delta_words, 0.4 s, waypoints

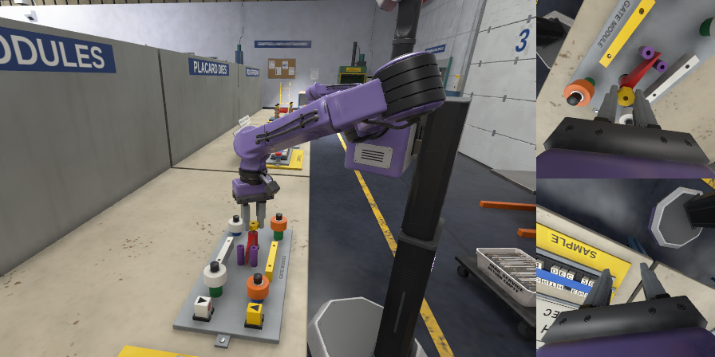R 225 274 1352, 0 100 0, 46 0 -89, 50. L -33 360 625, 0 100 0, -93 0 -37, 29. Base. Camera 1307, 1 35 94, 100 -2 0

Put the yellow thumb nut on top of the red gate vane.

R right 0 L down 8 tipaway 0 close 29
